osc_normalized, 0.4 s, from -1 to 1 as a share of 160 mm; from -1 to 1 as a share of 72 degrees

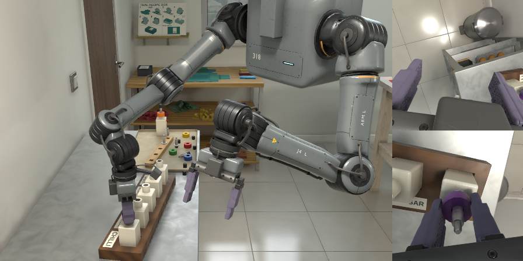R 561 -76 985, 1 1 -100, 36 93 1, 36. L 490 220 1142, 33 1 -94, 50 -85 17, 94. Camera 966 874 1640, -52 -77 -36, -82 57 -1

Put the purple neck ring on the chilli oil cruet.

[0.000, 0.001, 0.000, -0.002, 0.000, -0.067, -0.02, 0.000, 0.000, 0.000, 0.000, 0.000, 0.000, -1.00]
